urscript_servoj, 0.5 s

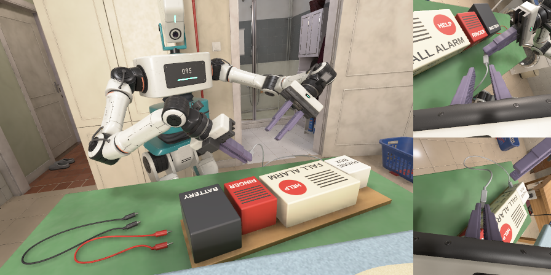R joints 44 31 -32 96 -102 78 -84, 540 -70 127, 21 71 -68, 77 30 56, 7. L joints 69 26 -53 62 -70 87 -9, 553 49 177, -15 -78 -60, -57 -43 70, 32. Torso joints 315. Base. Camera 909 -471 410, -76 54 -36, 61 79 -9
servoj([0.7683, 0.5428, -0.5518, 1.6702, -1.7761, 1.3694, -1.4725]) # right
rq_move(242) # right
servoj([1.2071, 0.4575, -0.9176, 1.0860, -1.2162, 1.5150, -0.1503]) # left
rq_move(191) # left
set_torso([0.315])
set_base([0.000, 0.000, 0.0000])

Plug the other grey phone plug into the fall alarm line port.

servoj([0.7791, 0.4641, -0.5490, 1.6431, -1.7965, 1.2997, -1.5899]) # right
rq_move(255) # right
servoj([1.2119, 0.4225, -0.9175, 1.0183, -1.1893, 1.5480, -0.1610]) # left
set_torso([0.314])
set_base([0.000, 0.000, -0.0004])
